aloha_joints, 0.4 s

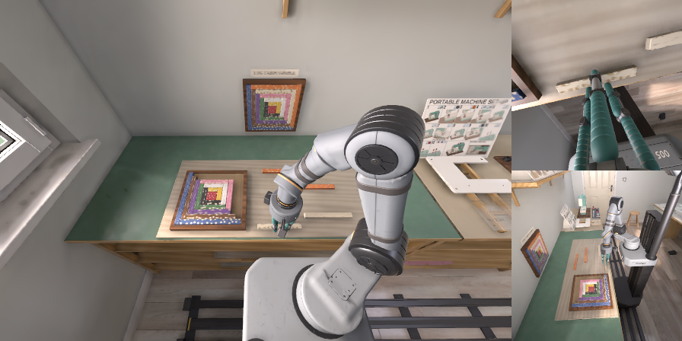R joints 52 -106 18 139 -7 27 17, 298 73 835, -1 -1 -100, 51 -86 0, 32. Torso joints 690. Base. Head 0 50. Camera 16 169 1519, 64 0 -77, 0 -100 0
[0.913, -1.857, 0.310, 2.424, -0.119, 0.480, 0.289, 0.25, 0.690, 0.000, 0.000, 0.000, 0.001, 0.881]

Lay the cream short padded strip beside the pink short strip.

[0.897, -1.845, 0.257, 2.418, -0.138, 0.549, 0.276, 0.19, 0.690, 0.000, 0.000, 0.000, 0.000, 0.881]
